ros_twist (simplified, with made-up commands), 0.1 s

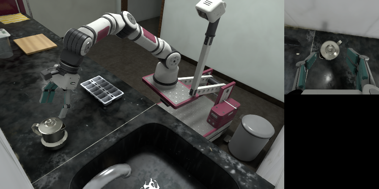R 1071 188 167, 49 4 -87, 25 -96 9, 87. Camera 1136 762 659, -48 -61 -63, -82 57 7

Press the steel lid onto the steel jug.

twist: {linear: {x: -0.121, y: -0.023, z: 0.049}, angular: {x: 0.28, y: -0.44, z: 0.02}}
gripper: {position: 0.114}
